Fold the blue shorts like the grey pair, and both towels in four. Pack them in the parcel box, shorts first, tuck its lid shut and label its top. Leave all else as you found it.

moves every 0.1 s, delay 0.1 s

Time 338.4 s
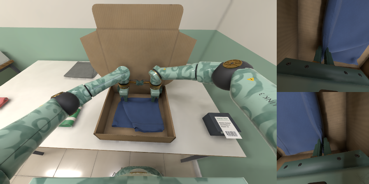C549 R523633345500600490505510599007e570545306 L477633347500600490496490401010e429573299 E500549

R499505503503500500500 L500505503
R499504502 L499504503502500500500
R500504502502500500500 L500504502503500500500
R500503501
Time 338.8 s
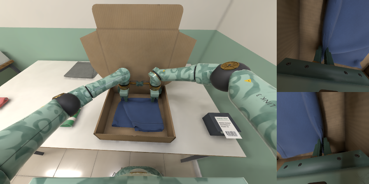C549 R523635347500600494505506600008e570547306 L477636349500600494496494400010e430574298 E500549

R500502500501500500500
hold
hold
R500501502503500500509 L500500503504500500510
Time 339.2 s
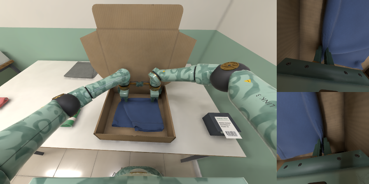C549 R523636347500600495505505600008e570547306 L477636349499600495496495400010e430575298 E500549

R500500505507500500526 L500499505507500499524
R501499506509500499500 L500498506508500499500
R500497507509500499500 L500497507509500500500
R500496508510500500500 L501497508511500500500
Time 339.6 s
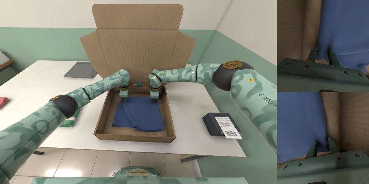C549 R523636349501600505505495600034e571546306 L477636352500600505496505400034e427575297 E500549

R500496509512500500500 L500496509512500499500
R500495509513499500500 L500495509512501499500
R500492508512500500504 L500494507511501499504
R500489503 L501489503507500500500
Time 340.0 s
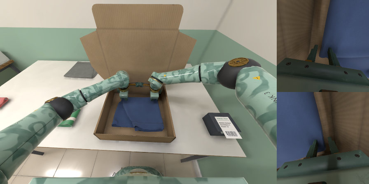C549 R523634353501597523504477597034e574543305 L477634356501597522495522403035e423577295 E500549

R500485498 L500484498
R500478495 L499479495499500500500
R500474491498500500506 L499475491498500500505
R501470486495500500500 L499470486495500500500
